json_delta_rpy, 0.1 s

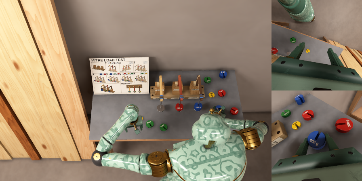R 421 -340 26, 58 -53 -61, -67 -74 1, 55. L 333 300 308, -7 0 -100, 14 99 -1, 78. Base. Camera -320 385 1961, 48 -9 -87, -26 -96 -5

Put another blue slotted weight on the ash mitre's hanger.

{"right": {"position": {"x": -4.8, "y": 13.1, "z": 9.1}, "rotation": {"roll": 0.5, "pitch": 0.6, "yaw": 1.5}, "grip": 0.41}, "left": {"position": {"x": -0.1, "y": 0.4, "z": 0.4}}}
